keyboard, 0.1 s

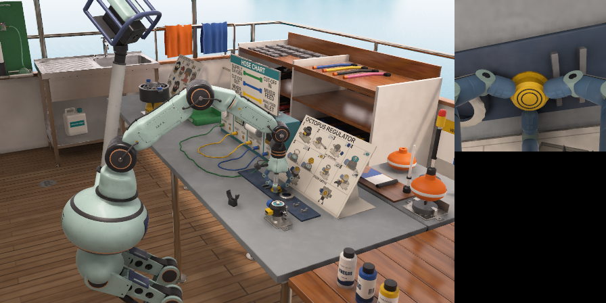R 208 869 1708, 0 100 0, 22 0 98, 31, tips 0 -25 132, 20 11 131, -20 11 132. Base. Camera 883, 0 38 92, 100 0 0

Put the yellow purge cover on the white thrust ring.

> r5 s1 x15
